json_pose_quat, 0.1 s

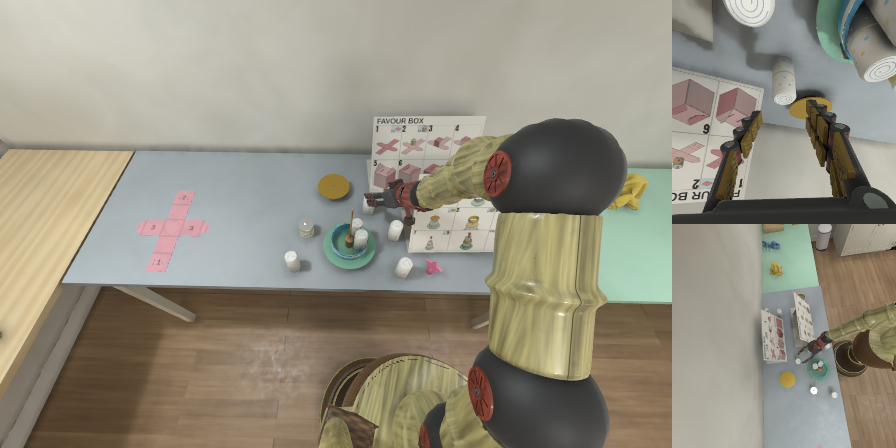R 644 267 1018, 46 46 -76, -71 70 0, 62. Base. Camera 43 216 1779, 49 17 -85, 33 -94 0
{"arm": {"position": [0.644, 0.267, 1.018], "rotation": [0.319, -0.364, 0.865, 0.132], "gripper": 0.062}, "base": [0.000, 0.000, 0.000]}

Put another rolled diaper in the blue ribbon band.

{"arm": {"position": [0.646, 0.271, 1.011], "rotation": [0.319, -0.363, 0.865, 0.131]}}
